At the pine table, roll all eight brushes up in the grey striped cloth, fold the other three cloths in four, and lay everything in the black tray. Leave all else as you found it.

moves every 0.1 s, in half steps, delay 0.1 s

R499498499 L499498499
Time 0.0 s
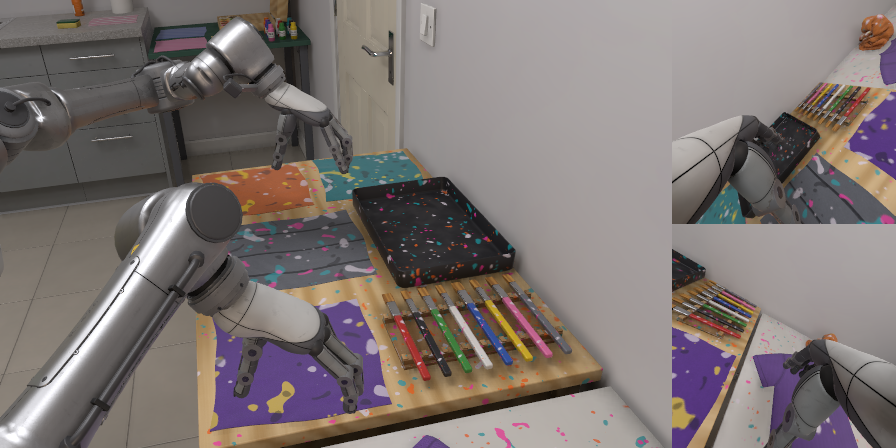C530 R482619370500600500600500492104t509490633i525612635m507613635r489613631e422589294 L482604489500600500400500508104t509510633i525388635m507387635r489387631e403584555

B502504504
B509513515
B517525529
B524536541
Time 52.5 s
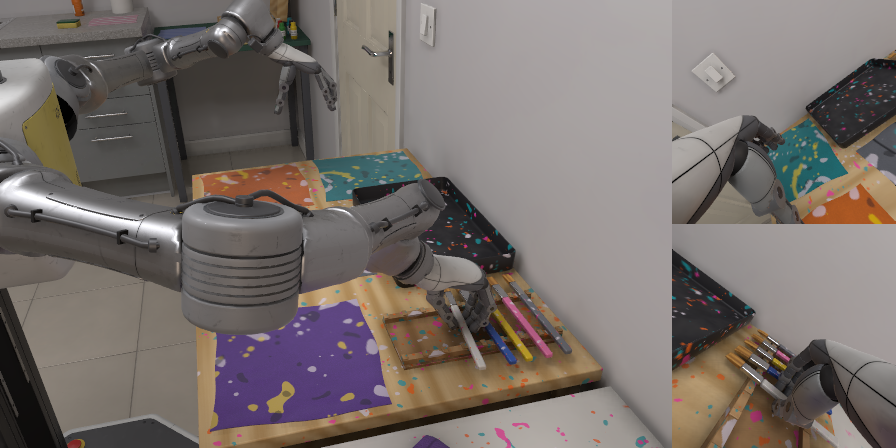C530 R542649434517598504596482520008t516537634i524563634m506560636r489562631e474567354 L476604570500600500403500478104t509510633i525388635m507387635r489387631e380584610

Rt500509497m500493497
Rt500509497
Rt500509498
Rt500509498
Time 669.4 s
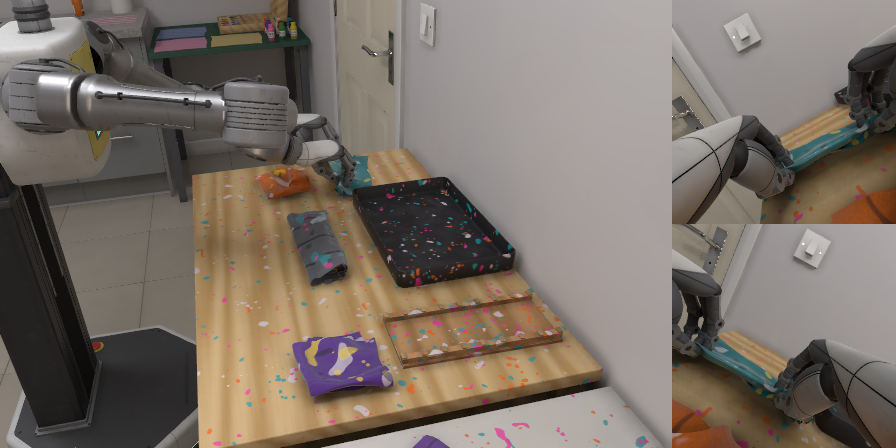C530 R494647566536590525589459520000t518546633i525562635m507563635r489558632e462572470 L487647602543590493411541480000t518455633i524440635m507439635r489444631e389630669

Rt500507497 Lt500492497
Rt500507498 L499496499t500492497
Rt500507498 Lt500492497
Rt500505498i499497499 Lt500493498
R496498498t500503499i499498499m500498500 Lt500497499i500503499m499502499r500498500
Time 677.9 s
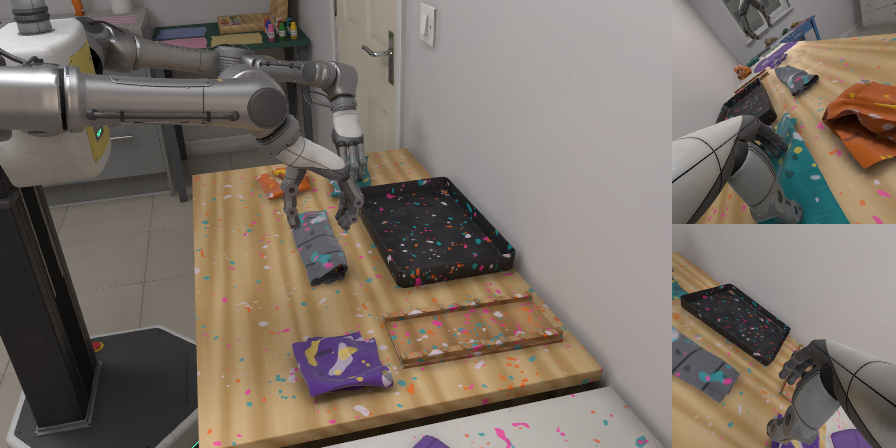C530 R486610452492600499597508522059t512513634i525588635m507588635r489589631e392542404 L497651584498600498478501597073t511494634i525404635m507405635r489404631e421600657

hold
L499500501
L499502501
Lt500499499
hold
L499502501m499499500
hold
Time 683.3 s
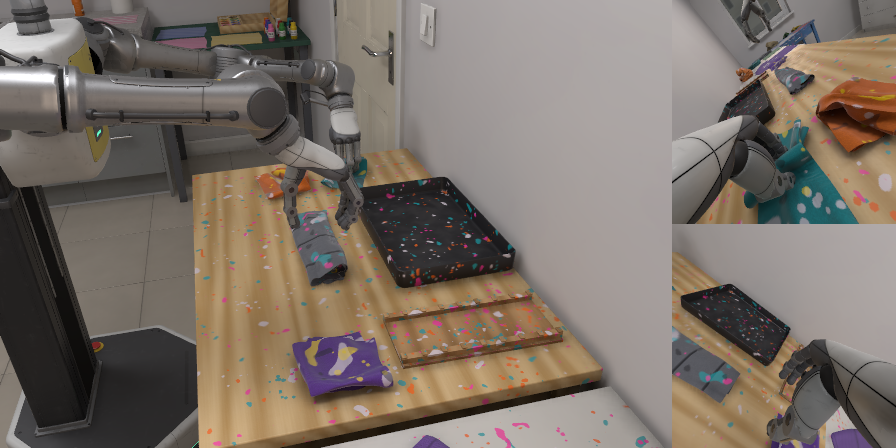C530 R486610452492600499597508522059t512513634i525588635m507588635r489589631e392542404 L496651590500600496478504598008t517458633i524434635m506434635r489437631e418601660

Lt500494498
L497502503t500495499r500501500
Lt500495499
L497500503501500501500t500495499
Lt500495499i499504499m500502500r500501500
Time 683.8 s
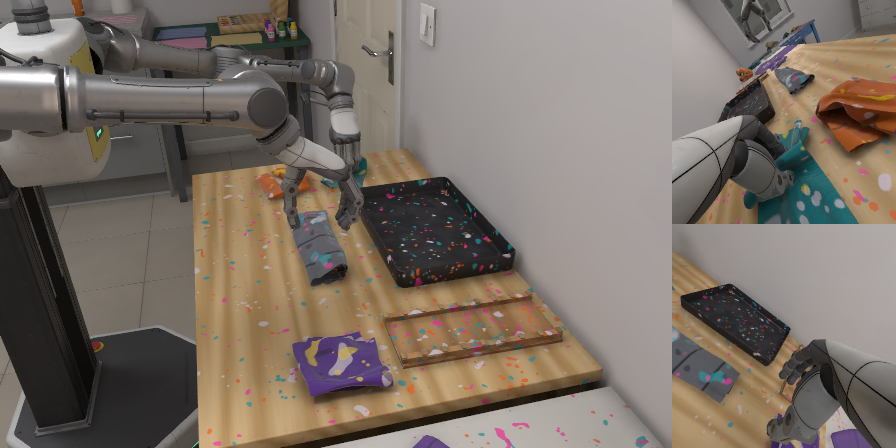C530 R486610452492600499597508522059t512513634i525588635m507588635r489589631e392542404 L496651590499600496478504597003t518456632i525437635m506435635r489439631e418601661

L499500501t500495499m500503500
Lt500495498m500503499r500502500
Lt500494498i500504499m500503499
Lt500494498i500505499m500503499r500502500
Lt500494498
Lt500494498
Lt500493498m500503499
Lt500493498
L499494501501500499500t500493498
L499488501t500493498r500501500
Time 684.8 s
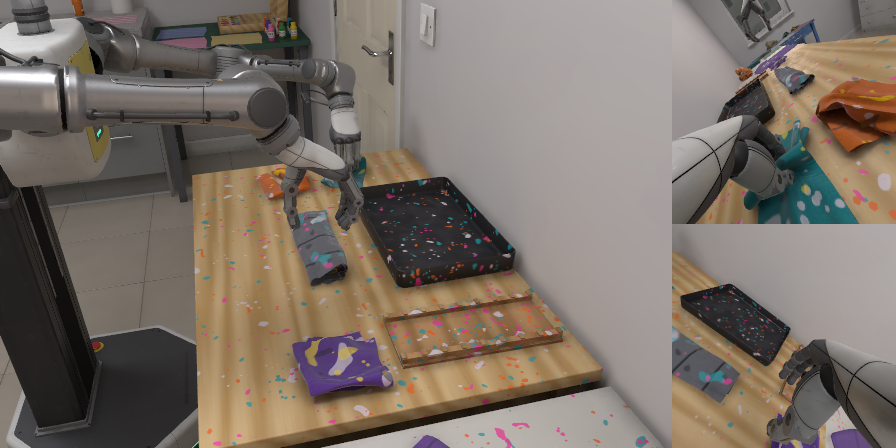C530 R486610452492600499597508522059t512513634i525588635m507588635r489589631e392542404 L496651590499600496478503598002t518456633i525438635m506437635r489441631e418601660

L497478500501500499500t500493497i499505498m500504499
L497468500504500499500t500493497
L497462500t500493497r500501500
L497460500504500499500t500493498
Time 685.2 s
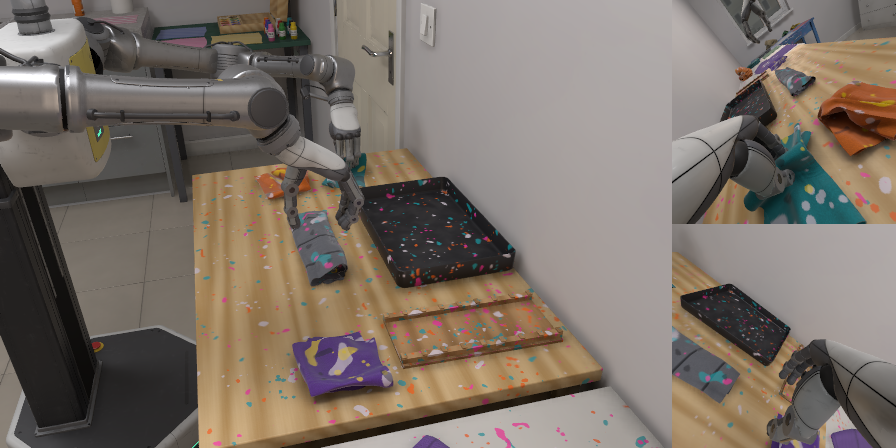C530 R487610452492600499597508522059t512513634i525588635m507588635r489589631e392542404 L496647590499600498478502598001t518455633i525438635m506438635r489442631e419599661

L497460500504500499500t500493498
L497460500506500500500t500493498
L499458501506500500500t500492498
L501456501506500497500t500492498
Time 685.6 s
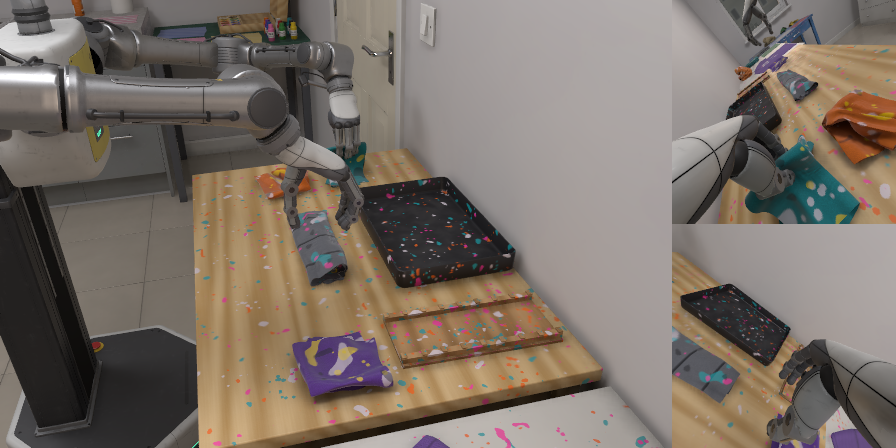C530 R486610452492600499597508522059t512513634i525588635m507588635r489589631e392542404 L496639590500600502478498598001t518456633i525438635m506438635r489442631e420594661

L506452506506500497500t500492498
L508448506507500499500t500492497i499506498
L510448507507500499500t500492497r500501500
L511448509507500499500t500492497m500504499
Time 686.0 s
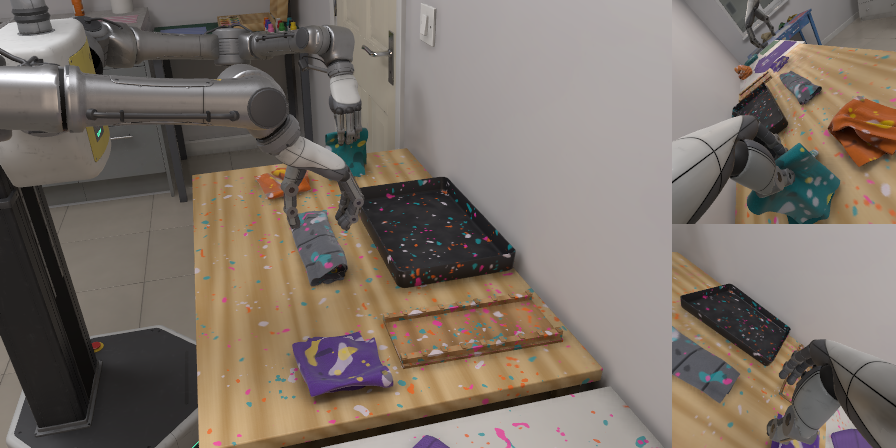C530 R486610452492600499597508522059t512513634i525588635m507588635r489589631e392542404 L498629591501600506478494597001t518455634i525438635m506438635r489443631e422588661

L513448510507500499500t500492497e514460486
L514452509507500499500t500492497e513460485
L511458509507500499500t500492497
L508466506507500499500t500492497
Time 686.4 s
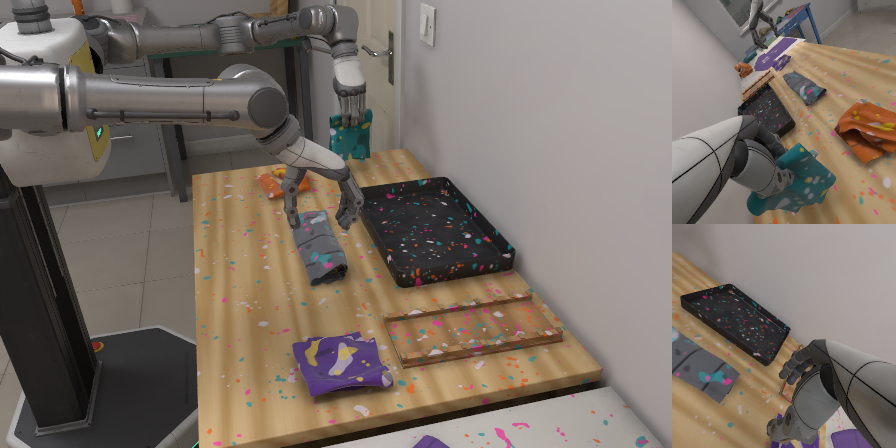C530 R486610452492600499597508522059t512513634i525588635m507588635r489589631e392542404 L501619593502599512478489597001t518455633i524438635m507438636r489443631e425579659

L506476506t500492497
L503484503t500492497
L500492503t500492497
Lt500492497
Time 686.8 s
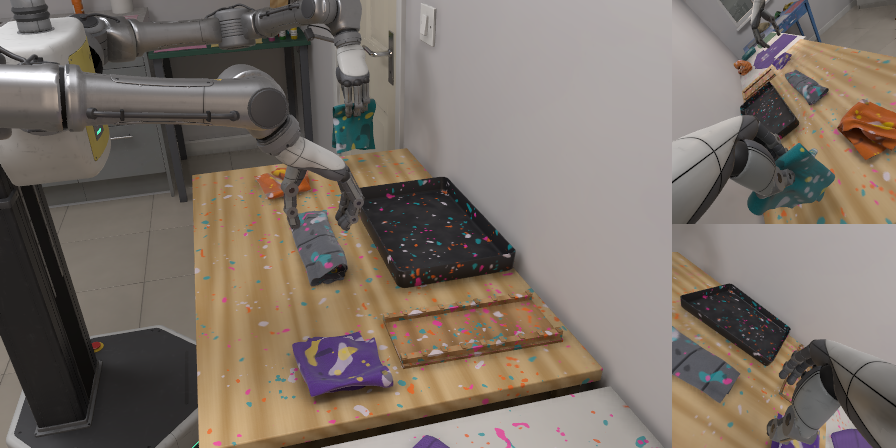C530 R486610452492600499597508522059t512513634i525588635m507588635r489589631e392542404 L503614594502599515478486597001t518455633i524438635m507438636r489443631e426576657

Lt500492497
L496498501t500492497
Lt500492497
Lt500492497
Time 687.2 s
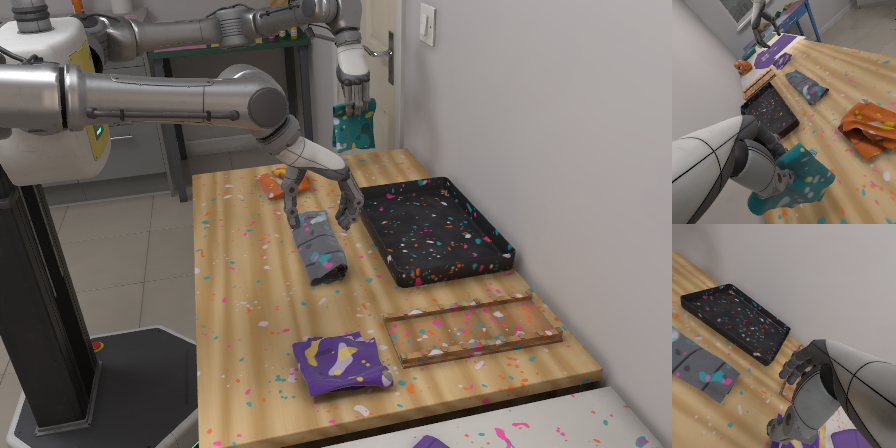C530 R486610452492600499597508522059t512513634i525588635m507588635r489589631e392542404 L503614594502599515478486597001t518456633i524438635m507439636r489443631e426575657

Lt500492497
Lt500492497
Lt500491497
Lt500491497
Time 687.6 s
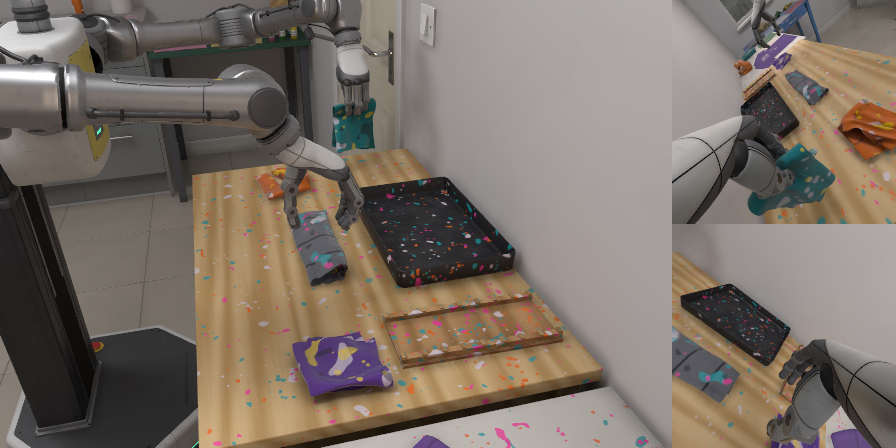C530 R486610452492600499597508522059t512513634i525588635m507588635r489589631e392542404 L503614594502599515478486596001t518456633i524438635m507439636r489443631e426575657

Lt500491497
Lt500492497
Lt500492497
Lt500492497
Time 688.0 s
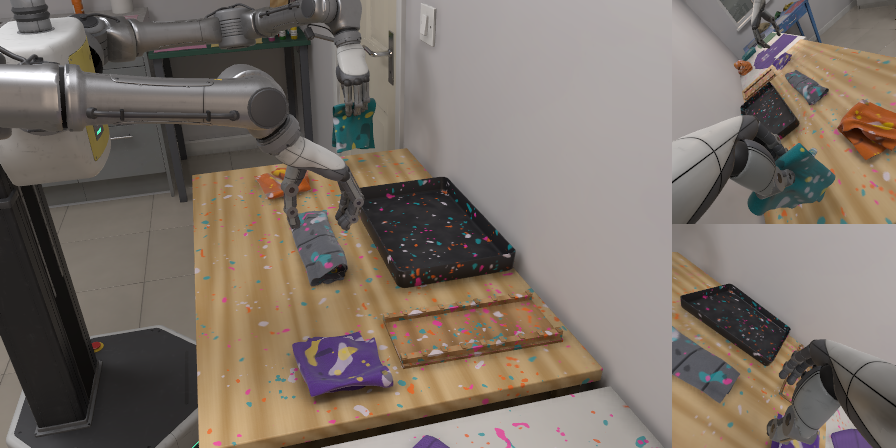C530 R486610452492600499597508522059t512513634i525588635m507588635r489589631e392542404 L503614594502599515478486596001t518456633i524438635m507439636r489443631e426575657

Lt500491497
Lt500491497
Lt500491497
Lt500492497
Lt500492497
Lt500492497
Lt500491497
Lt500491497 B500499500
Lt500491497 B501494500
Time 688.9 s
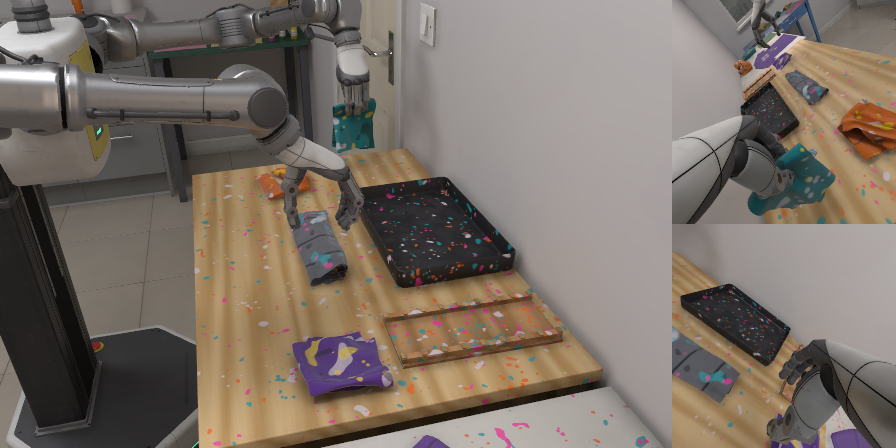C530 R486610452492600499597508522059t512513634i525588635m507588635r489589631e392542404 L503614594502599515478486596001t518456633i524438635m507439636r489443631e426575657

Lt500492497 B501485500
Lt500492497 B502475500
Lt500492497 B503465500
Lt500491497 B504457500
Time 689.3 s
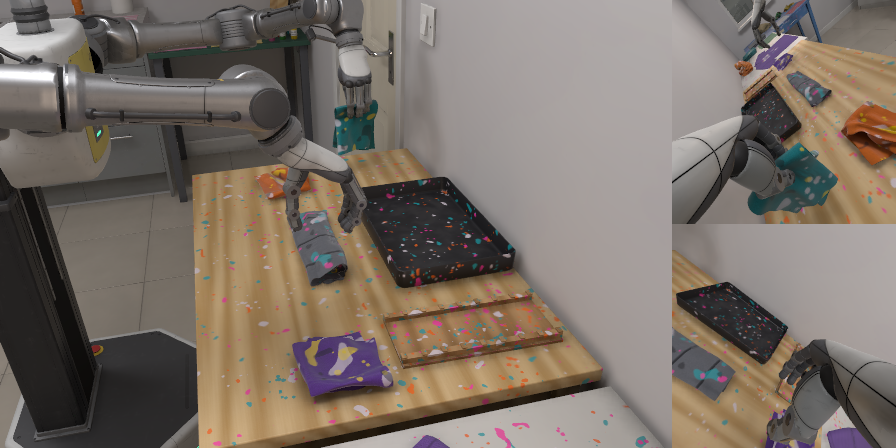C530 R488610445492600498597508522059t512513634i525588635m507588635r489589631e395542395 L505614587502599514478486597001t518456633i524438635m507439636r489443631e429575648

Lt500491497 B505450500
Lt500491497 B506444500
Lt500492497 B506439500
Lt500492497 B506436500
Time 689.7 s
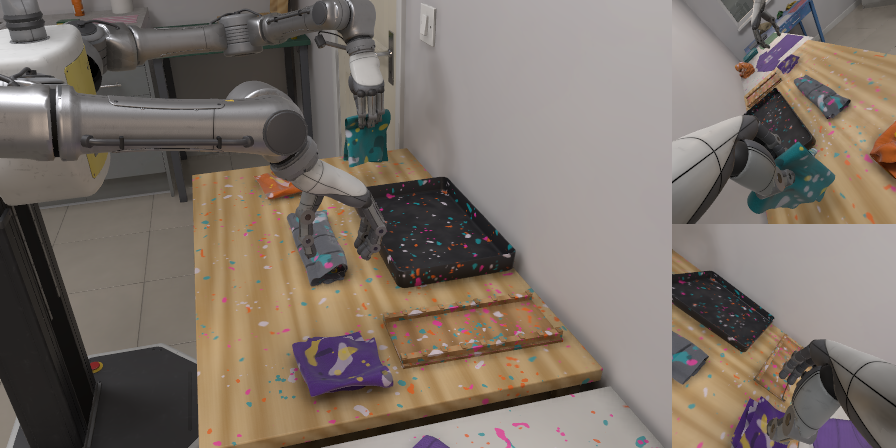C530 R494610427492600499597508522059t512513634i525588635m507588635r489589631e400542379 L511614569502599515478486597001t518456633i524438635m507439636r489443631e434575632

Lt500492497 B506434500
Lt500491497 B506434500
Lt500491497 B506436500
Lt500491497 B506439500
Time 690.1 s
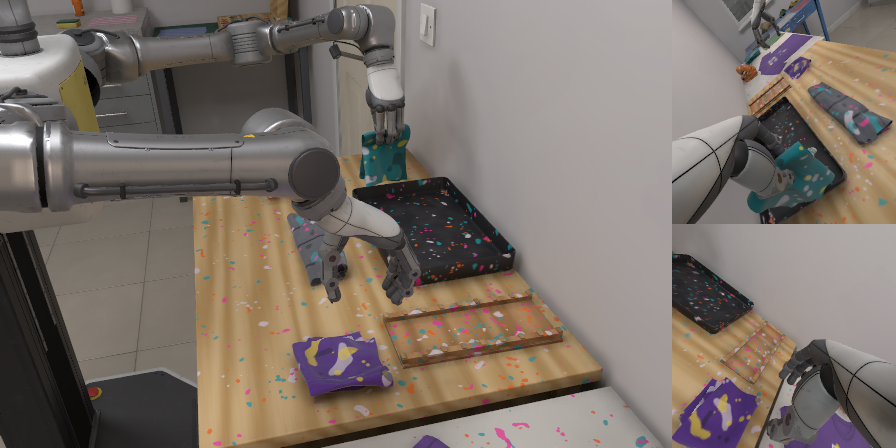C530 R503610400492600499597508522059t512513634i525588635m507588635r489589631e408542353 L519614542502599515478486596001t518456633i524438635m507439636r489443631e443575605

Lt500492497 B505442500
Lt500492497 B505448500
Lt500492497 B504455500
Lt500491497 B503464499
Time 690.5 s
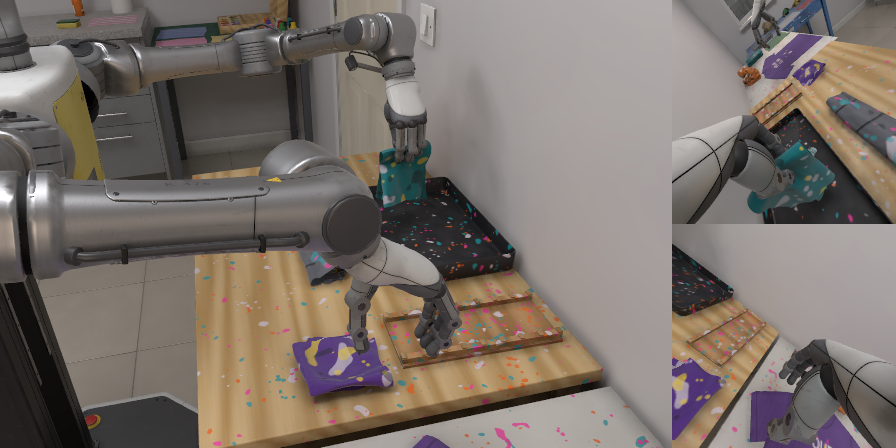C530 R511610377492600499597508522059t512513634i525588635m507588635r489589631e416542329 L527614519502599515478486596001t518456633i524438635m507439636r489443631e450575582

Lt500491497 B502472500
Lt500491497 B502482500
Lt500492497 B501491500
Lt500492497
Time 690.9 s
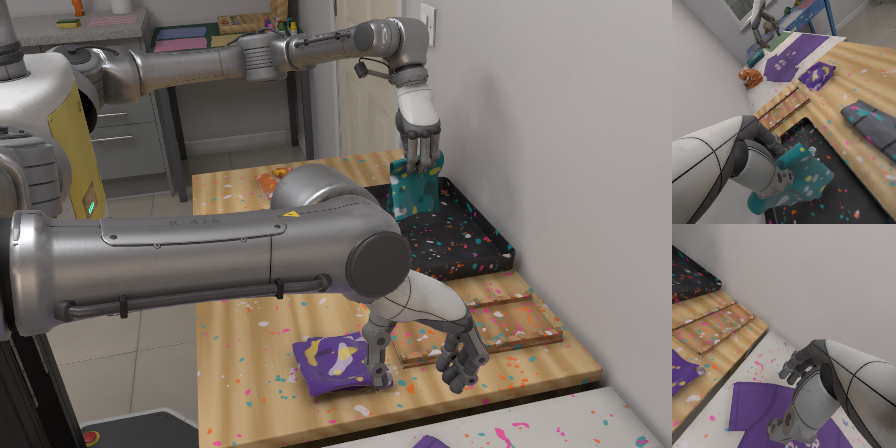C530 R514610365492600499597508522059t512513634i525588635m507588635r489589631e420542317 L530614507502599515478486596001t518456633i524438635m507439636r489443631e454575570

Lt500492497
Lt500491497
Lt500491497
Lt500491497
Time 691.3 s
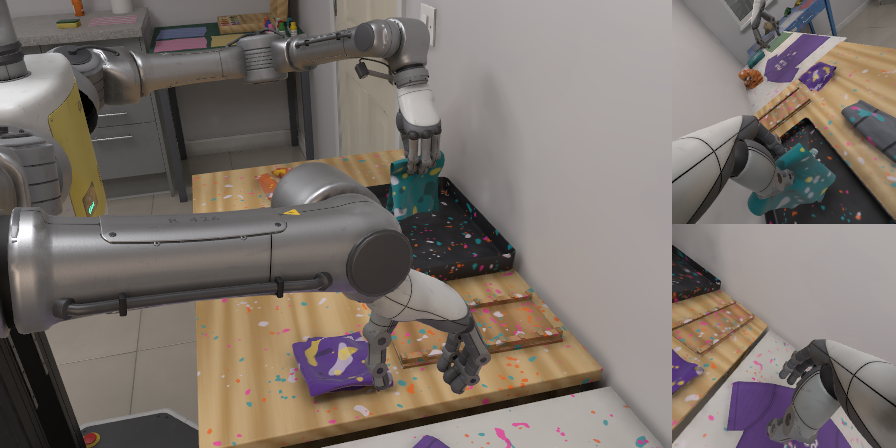C530 R514610365492600499597508522059t512513634i525588635m507588635r489589631e420542317 L530614507502599515478486597001t518456633i524438635m507439636r489443631e454575570

Lt500492497
Lt500492497
Lt500492497
Lt500491497
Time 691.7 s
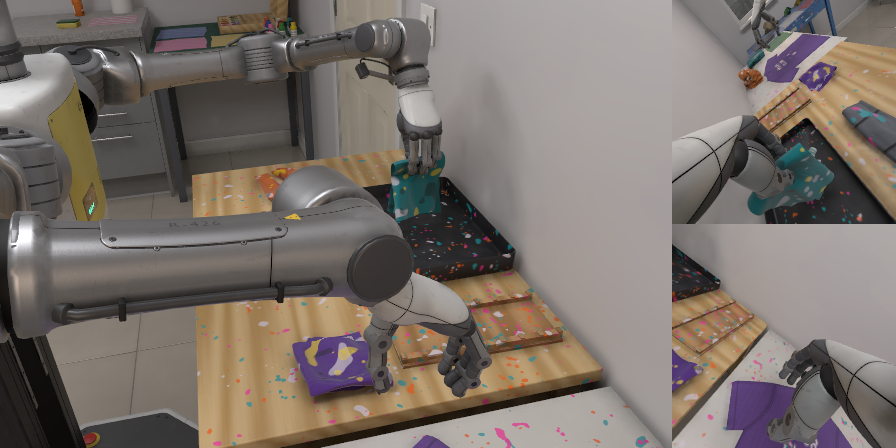C530 R514610364492600499597508522059t512513634i525588635m507588635r489589631e420542317 L531614506502599515478486597001t518456633i524438635m507439636r489443631e454575569

Lt500491497
Lt500491497
Lt500492497
Lt500492497
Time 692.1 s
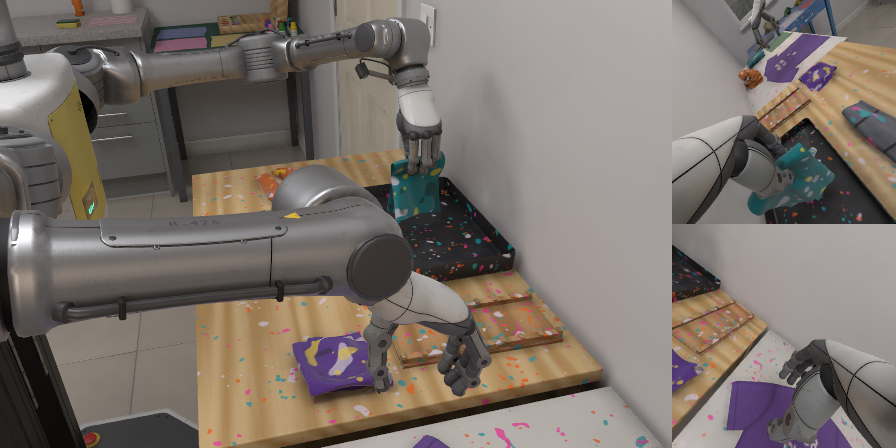C530 R514610364492600499597508522059t512513634i525588635m507588635r489589631e420542317 L531614506502599515478486597001t518456633i524438635m507439636r489443631e454575569

Lt500492497
Lt500491497
Lt500491497
Lt500491497
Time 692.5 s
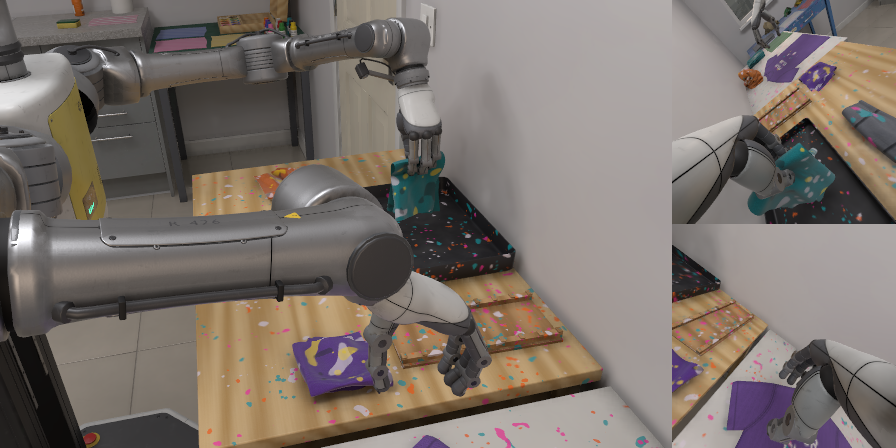C530 R514610364492600499597508522059t512513634i525588635m507588635r489589631e420542317 L531614506502599515478486597001t518456633i524438635m507439636r489443631e454575569

Lt500492497
Lt500492497
L499498501t500492497
L504500504501500499500t500491497
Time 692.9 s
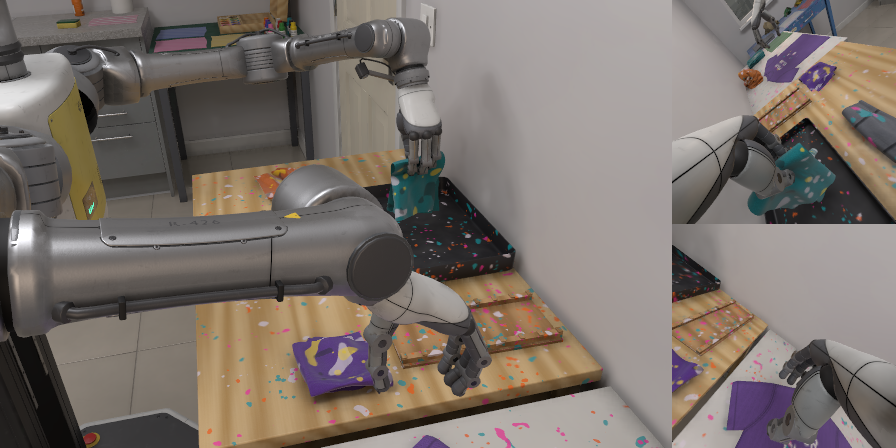C530 R514610364492600499597508522059t512513634i525588635m507588635r489589631e420542317 L531614506502599515478486597001t518456633i524438635m507439636r489443631e454575569

L511502506504500499500t500491497
L520506509507500499500t500491497
L527508510510502499500t500492497
L532512513513502499500t500492497
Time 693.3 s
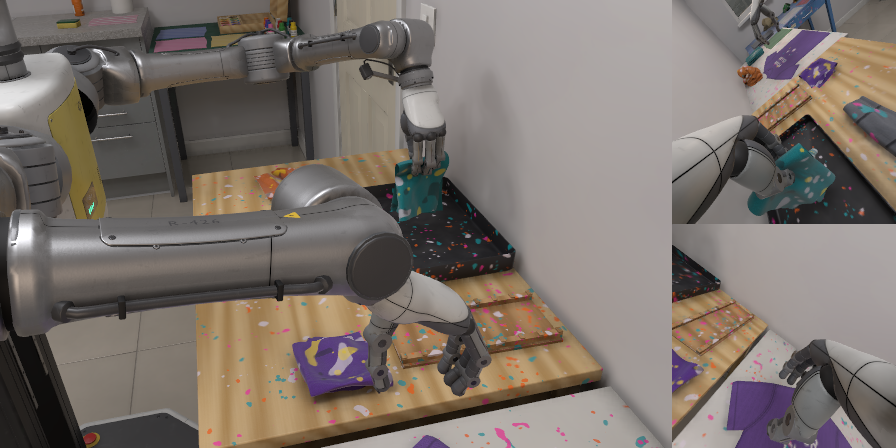C530 R514610364492600499597508522059t512513634i525588635m507588635r489589631e420542317 L533615507503598517478484596001t518456633i524438635m507439636r489443631e455575567

L535514514514502497500t500492497
L534516512514500497500t500491497
L529516513514500497500t500491497
L522516509513502499500t500491497
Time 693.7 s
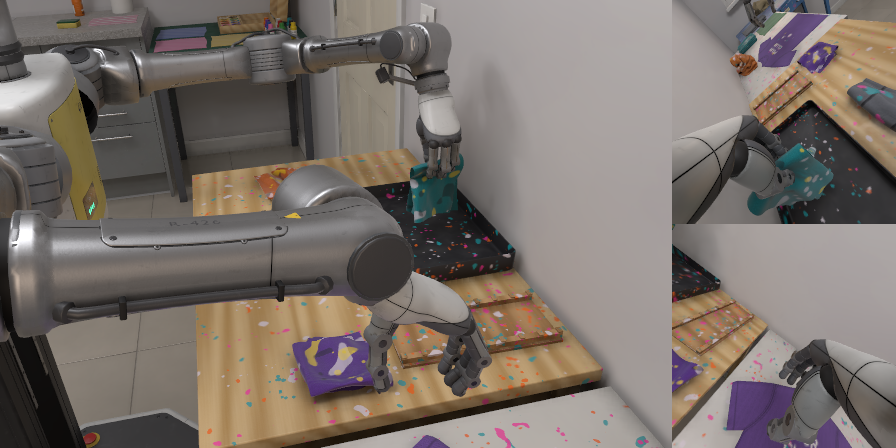C530 R514610364492600499597508522059t512513634i525588635m507588635r489589631e420542317 L541618510503596527479475594001t518456633i524439635m507439636r489443631e459573559

L515516505511502500500t500491497
L508518500511500500500t500491497
L503520494511500500500t500491497
L500520492508500500500t500491497
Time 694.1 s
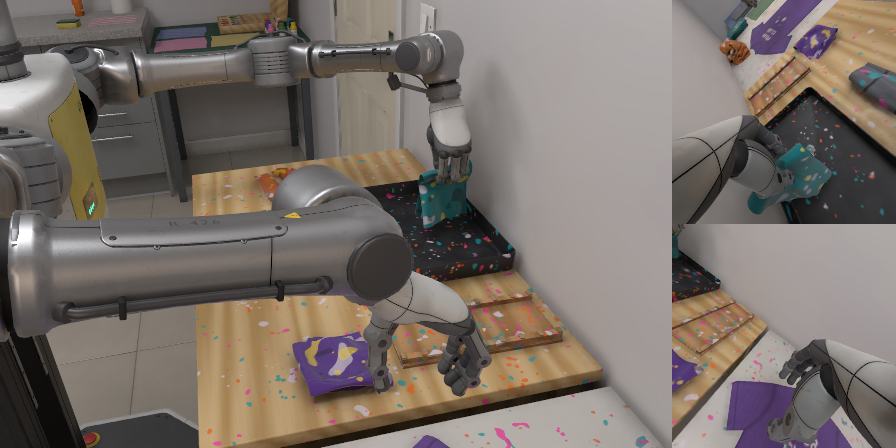C530 R514610364492600499597508522059t512513634i525588635m507588635r489589631e420542317 L545622512503594535480466592001t518456633i524438635m507439636r489443631e462573553

L502522487507500502500t500491497
L503524486507500502500t500491497
L502522484506500500500t500491497
L500520483506500500500t500491497
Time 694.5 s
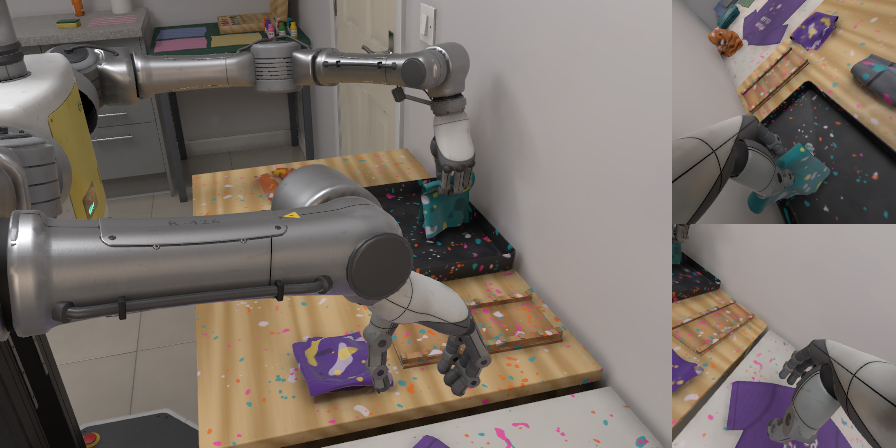C530 R514610364492600499597508522059t512513634i525588635m507588635r489589631e420542317 L546627509501591540480461590001t518456633i524438635m507439636r489443631e464575547

L499520482506500500500t500491497
L500520477t500491497
L503520477503500500500t500491497
L503520477t500491497
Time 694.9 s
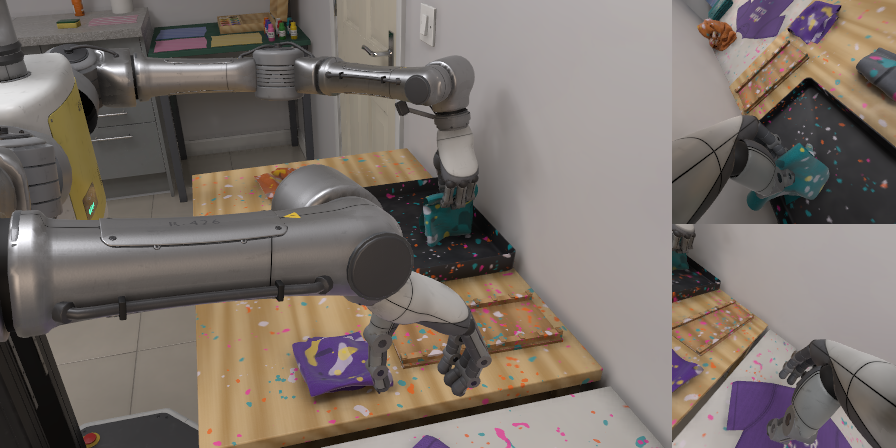C530 R514610364492600499597508522059t512513634i525588635m507588635r489589631e420542317 L547632505501590544480457588001t518456634i524438635m507439636r489443631e465576542

L502518476501500499500t501491497
L500518477t501491497
L499520476t501491497
L502522476500500500500t501491497
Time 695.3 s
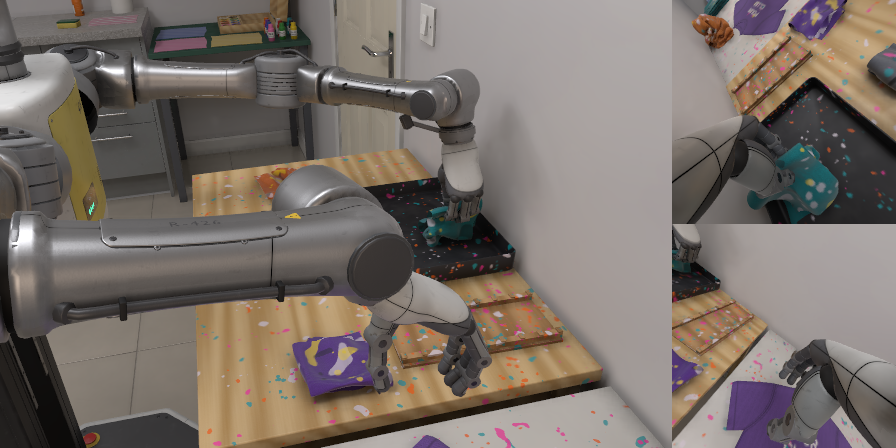C530 R514610364492600499597508522059t512513634i525588635m507588635r489589631e420542317 L549636500501589545480456588001t518456634i524438635m507439636r489443631e466578535

L503522475t501491497
L503518477t501491497
L500516480t501491497
L499516482t501491497
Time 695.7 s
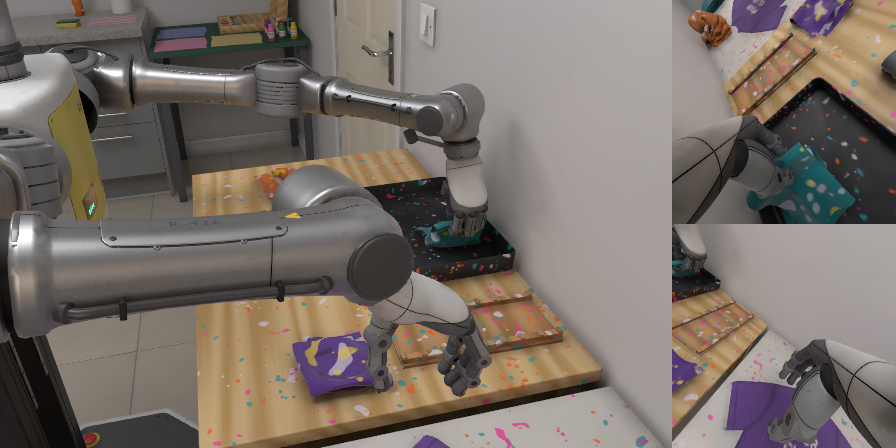C530 R514610364492600499597508522059t512513634i525588635m507588635r489589631e420542317 L550641495500589545480456588001t518456634i524438635m507439636r489443631e467580528

L499514482t501491497
L499512482t501491497
L499510484t501491497
L497508489t501491497
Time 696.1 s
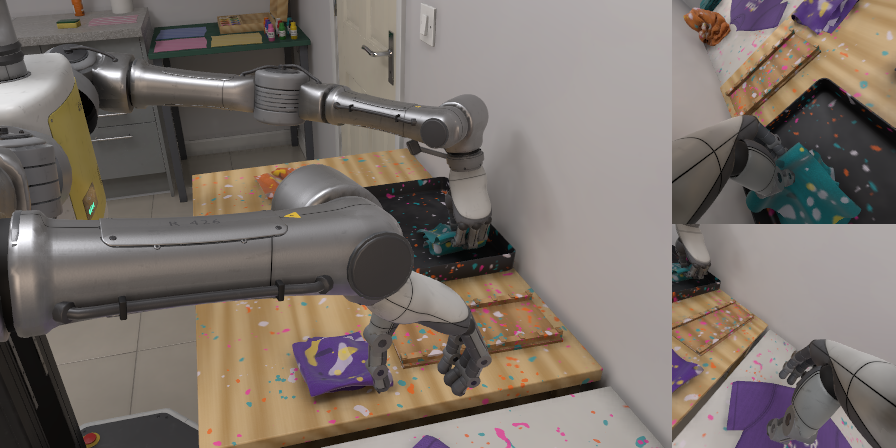C530 R514610364492600499597508522059t512513634i525588635m507588635r489589631e420542317 L551645490500589545480456588001t518456634i524438635m507439636r489443631e467582521

L497504494t501491497
Lt501491497
Lt501491497
L493498501t501491497
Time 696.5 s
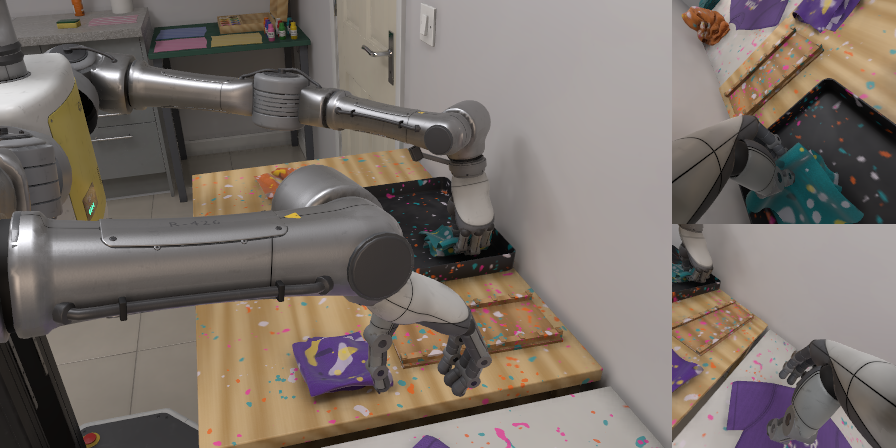C530 R514610364492600499597508522059t512513634i525588635m507588635r489589631e420542317 L551646489500589545480456588001t518456634i524438635m507439636r489443631e467582517

Lt501491497
Lt501491497
Lt501491497
Lt501491497
L493496504t501491497
Lt501491497
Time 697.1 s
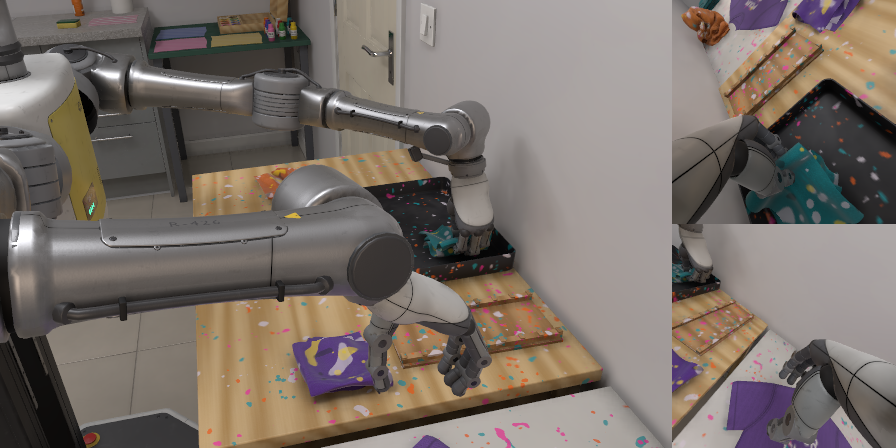C530 R514610364492600499597508522059t512513634i525588635m507588635r489589631e420542317 L551646488501589545480456588001t518456634i524438635m507439636r489443631e467582518

L491498503t501491497
Lt501491497
Lt501491497
Lt501491497
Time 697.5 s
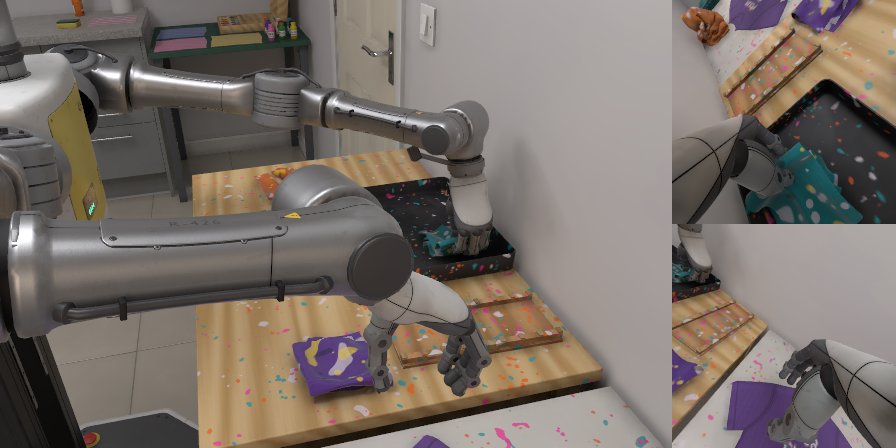C530 R514610364492600499597508522059t512513634i525588635m507588635r489589631e420542317 L551646489501589545480456588001t518456634i524438635m507439636r489443631e467583520

L496496501t500493498i500505499r500499500
Lt500499499i500503500m500501499r500497500
Lt499506501i500498501m500497500r500492500
L494496500t499504501i500501500m500501500r500496500
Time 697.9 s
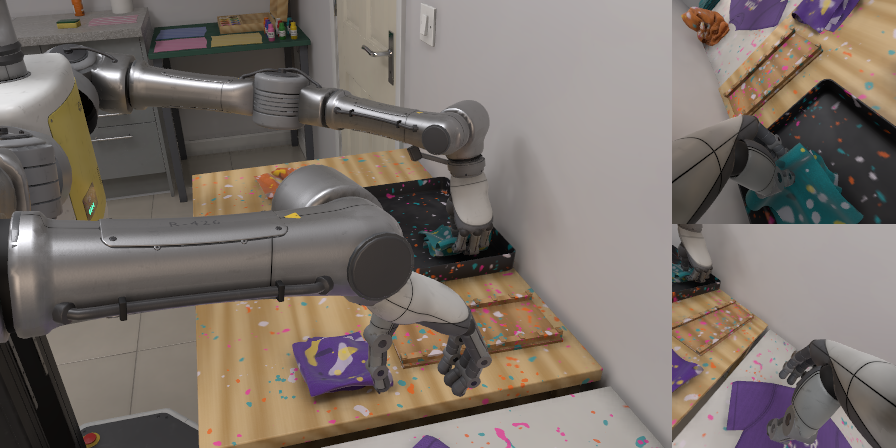C530 R514610364492600499597508522059t512513634i525588635m507588635r489589631e420542317 L551646489501589545480456588003t517457634i525439635m507438635r489440631e467582519

L496496498t499507501i500496500m500497500r500495500
L496494498t500502500i500499500m500501500r499500500
L496494498t499504500i500496500m500496500r500496500
L496494498t500500499i501500500m500499500r500499500
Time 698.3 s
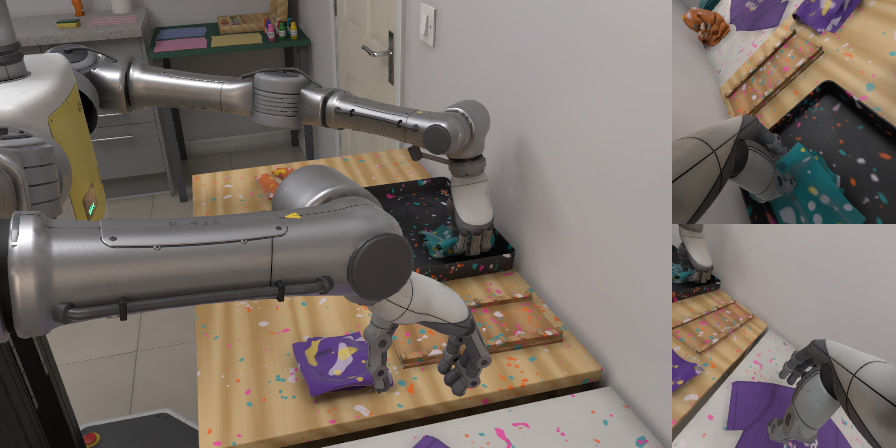C530 R514610364492600499597508522059t512513634i525588635m507588635r489589631e420542317 L551646488501589545480456588009t516462635i525436635m507437635r488437631e467582518

L496494498t499503500i500497500m500496500r500496500
L496494498t500501500i500499500m500499500r500499500
L494492497t499504500i499496500m500497500r500497500
L494492497t500501500i500499500m499500500r501500500
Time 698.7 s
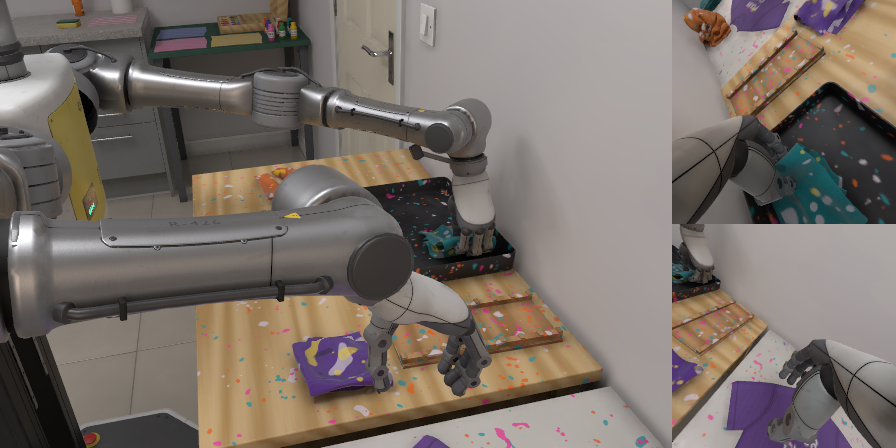C530 R514610364492600499597508522059t512513634i525588635m507588635r489589631e420542317 L552645487501589545480456588014t516465634i525434635m507434635r489433631e467581516

L494490497t499504500i500497500m500497500r500497500
L496486496499500499500t500501500i500499500m500499500r500499500
L497482494496500498500t499504500i500496500m500496500r500496500
L496478493494500500500t500500499i500499500m500499500r500499500
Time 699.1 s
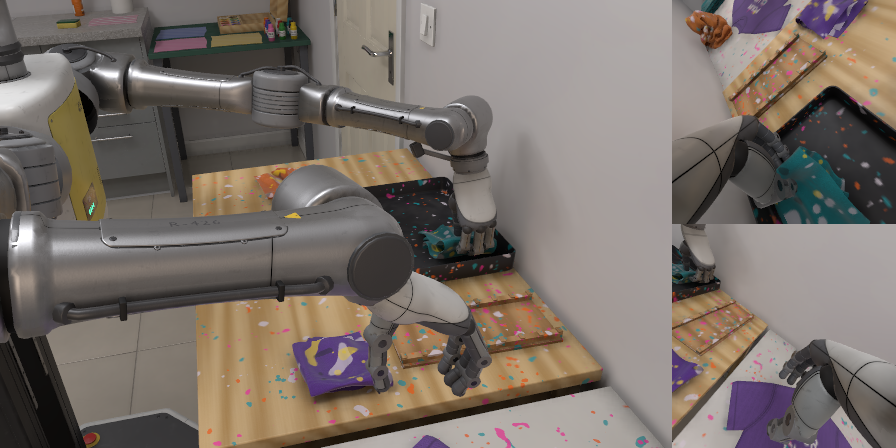C530 R514610364492600499597508522059t512513634i525588635m507588635r489589631e420542317 L552643486501590544480457588020t516468634i525432635m506432635r489431631e467581516

L496476493494500500500t499503500i500497500m500496500r500496500
L496474493494500497500t500501500i500499500m500499500r500499500
L495472491492500497500t499504500i500496500m500496500r500496500e503486511
L492470489490500498500t500501500i500499500m500499500r500499500
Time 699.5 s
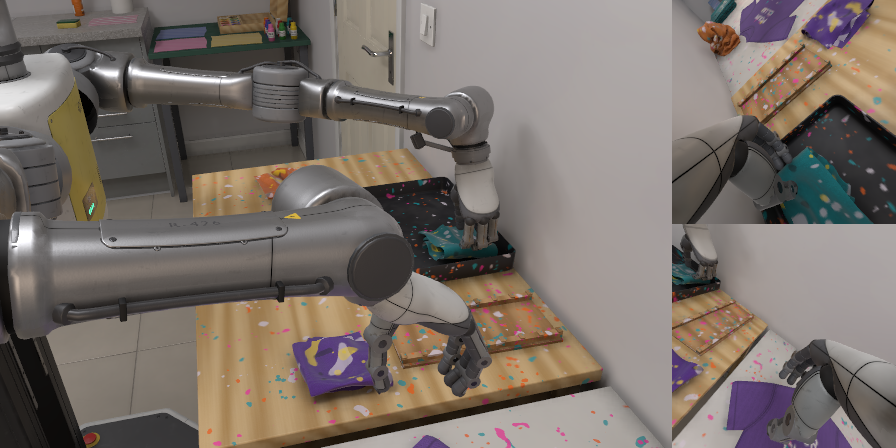C530 R514610364492600499597508522059t512513634i525588635m507588635r489589631e420542317 L552638484502591540480461590025t515470634i525429635m506429635r489428631e468579516

L489466486487500498500t499504500i500497500m500496500r500496500
L488464484486500497500t500501500i500499500m500499500r500499500
L489468488487500498500t499504500i500496500m500496500r500496500
L490476490490500498500t499506500i500494500m500494500r500494500
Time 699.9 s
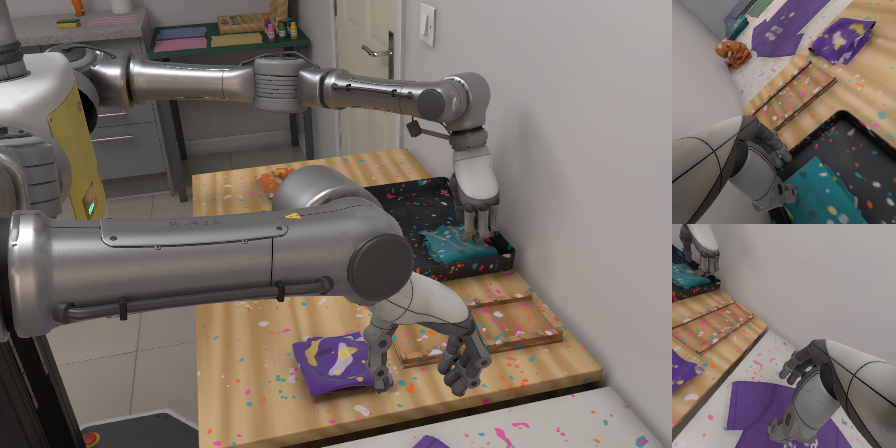C530 R514610364492600499597508522059t512513634i525588635m507588635r489589631e420541317 L551631480504595532479469593031t515473634i525426635m506426635r489425631e468576523

L492486494t499509500i500491500m500491500r500491500
hold
hold
hold
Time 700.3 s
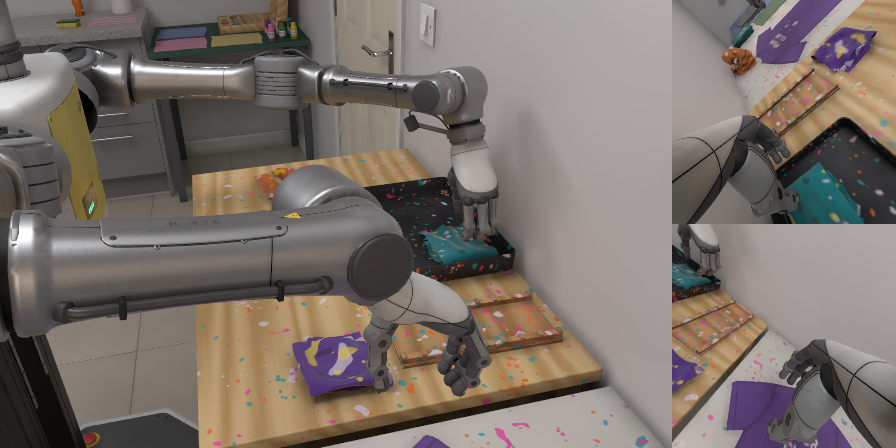C530 R514610364492600499597508522059t512513634i525588635m507588635r489589631e420541317 L551629478504595529479472594048t513481634i525417635m506417635r489416631e468576526

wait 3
L499498501
hold
L497498500
hold
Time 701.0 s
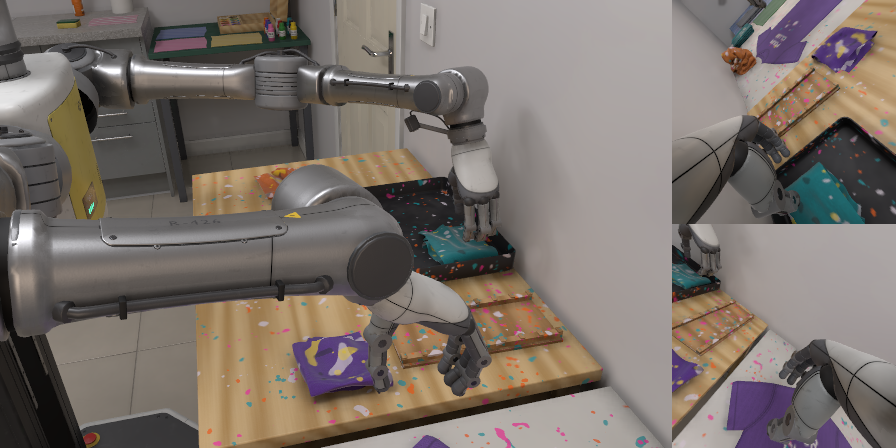C530 R514610364492600499597508522059t512513634i525588635m507588635r489589631e420541317 L551629478504596529479472594049t513482634i525417635m506416635r489416631e468576525

hold
L492492497497500500500
L486486491t500499500i500501500m500501500r500501500
L481478483494498500500
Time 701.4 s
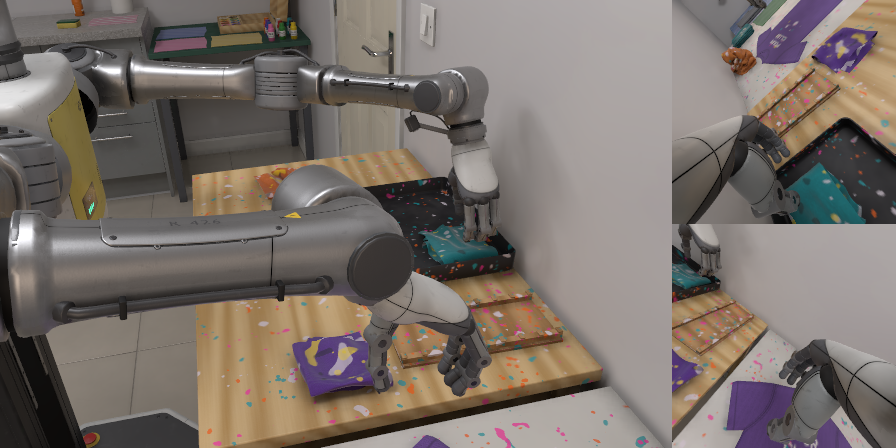C530 R514610364492600499597508522059t512513634i525588635m507588635r489589631e420541317 L551629478504596529479473594049t513482634i525417635m506416635r489416631e468576526

L474472473492498500500
L467470465489498500500m500501500r500501500
L464470460490500501500r500501500e498492513
L463476458490500501500t500499500i500501500m500501500e501494507
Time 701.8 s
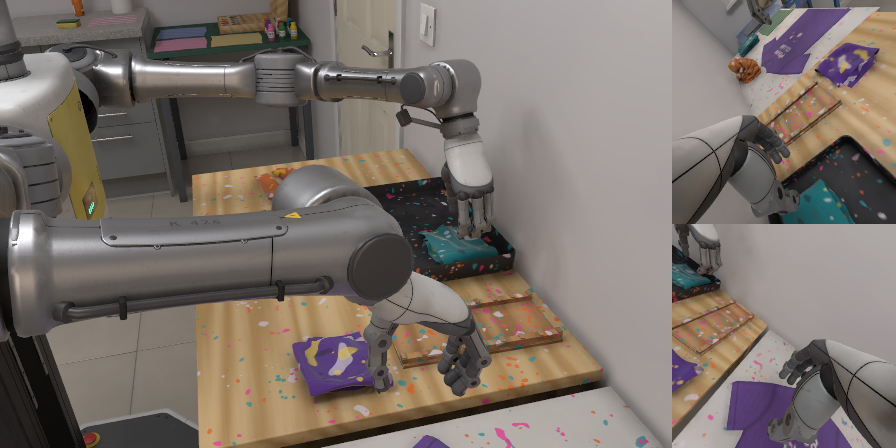C530 R514610364492600499597508522059t512513634i525588635m507588635r489589631e420541317 L546624472504597524478478595047t513481634i525417635m506417635r489417631e467576530

L463482455490500501500r500501500
L460490452491498503500t500496500i500503500m500501500
L456498445494500503500t500499500i500501500
L450500437494500503500
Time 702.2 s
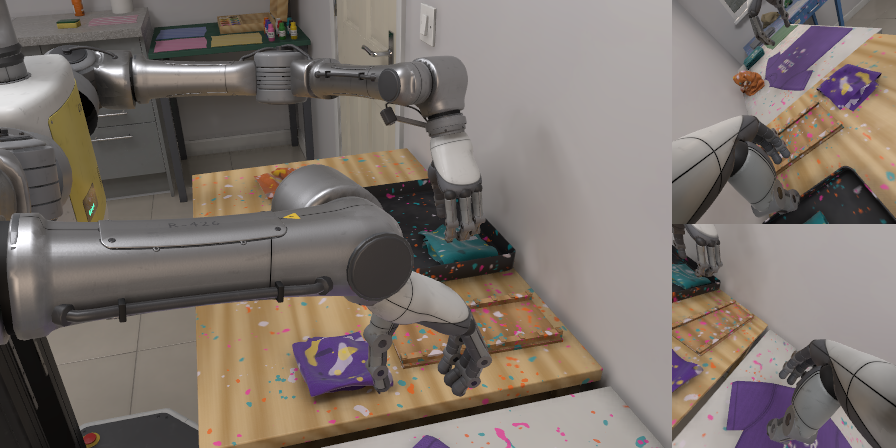C530 R514610364492600499597508522059t512513634i525588635m507588635r489589631e420542317 L539621462503598518478483596045t514480634i525419635m506418635r489418631e467576533

L446502430493500501500r500501500
L442504422493500501500
L438508418494500503500
L438508415494500503500
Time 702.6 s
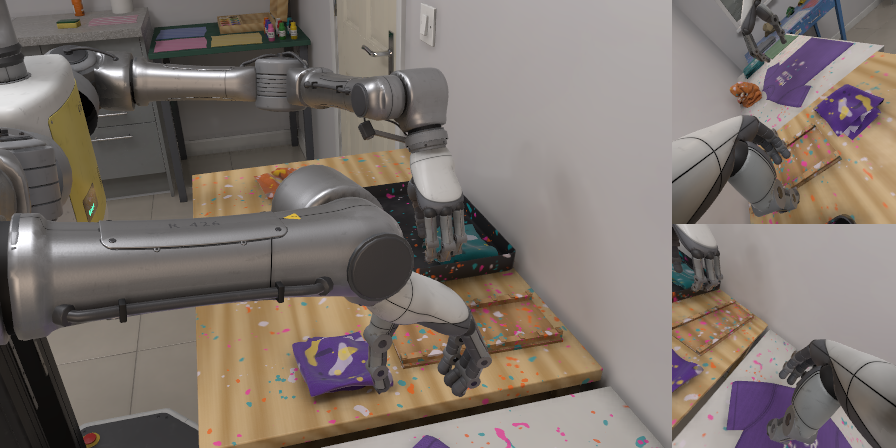C530 R514610364492600499597508522059t512513634i525588635m507588635r489589631e420542317 L528622446502599514478487597044t514479634i525419635m506419635r489419631e467579530

L438508415494500503500t500499500i500501500
L438510418494500503500m500501500
L441510421496500501500t500499500r500501500
L444512427496500501500e497510456
